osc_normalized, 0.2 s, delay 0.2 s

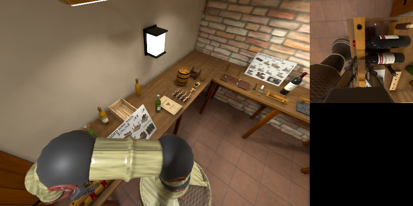R 368 309 987, 0 -21 -98, 100 0 0, 21. Base. Camera 27 138 1862, 42 -50 -76, -76 -65 0

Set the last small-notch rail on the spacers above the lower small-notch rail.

[-0.003, -0.001, -0.034, 0.000, 0.000, 0.000, 1.00, 0.000, 0.000, 0.000]
